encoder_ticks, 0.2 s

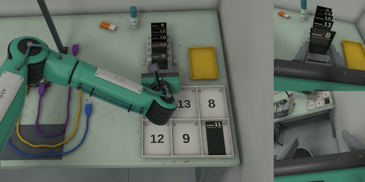R joints 62 28 -35 98 -78 85 -28, 587 -45 315, -8 83 -55, 99 3 -10, 110. L joints 24 78 -45 98 12 -98 -66, 468 746 75, 1 93 -37, 100 0 1, 50. Torso joints 616. Camera 450 145 960, -5 50 -87, 100 1 -6
2749,2361,1646,3163,1161,3017,1734,110,2322,2934,1539,3165,2180,929,1298,50,616

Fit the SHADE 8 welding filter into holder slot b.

2749,2361,1646,3163,1161,3017,1734,110,2319,2928,1537,3159,2175,932,1301,41,616
